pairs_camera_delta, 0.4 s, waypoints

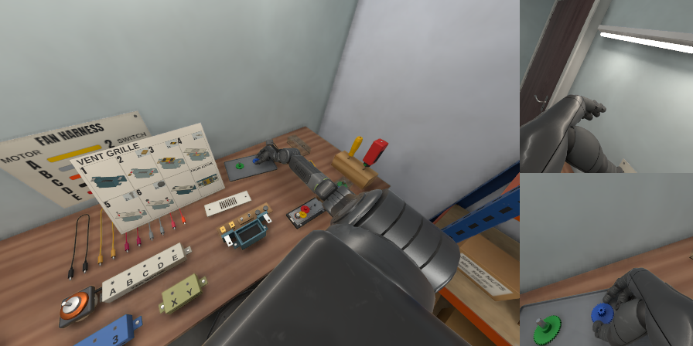R -14 -71 910, -71 44 55, 7 -73 68, 18, tips 15 24 124, 15 69 125, 6 44 74, -10 40 66, -21 39 59. L -508 -6 67, -34 -48 81, 91 5 41, 96, tips 15 12 123, 21 -106 124, 4 -106 125, -13 -107 122, -28 -104 102. Base. Head -42 47. Camera 639, 1 -68 -74

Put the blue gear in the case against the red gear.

R: position x=+0 y=+0 z=+0 grip=-3 thumb thumb_x=+0 thumb_y=+2 thumb_z=+0 index index_x=+0 index_y=-4 index_z=+0 middle middle_x=+0 middle_y=+0 middle_z=-1 ring ring_x=+0 ring_y=+0 ring_z=+0 little little_x=+0 little_y=+0 little_z=+0 | L: position x=+0 y=+0 z=+0 rotation rx=+0.0 ry=+0.0 rz=+0.0 thumb thumb_x=+0 thumb_y=+0 thumb_z=+0 index index_x=+0 index_y=+0 index_z=+0 middle middle_x=+0 middle_y=+0 middle_z=+0 ring ring_x=+0 ring_y=+0 ring_z=+0 | base forward=+0 left=+0 turn_left=+0.0 | head pan=+0.1 tilt=+0.0
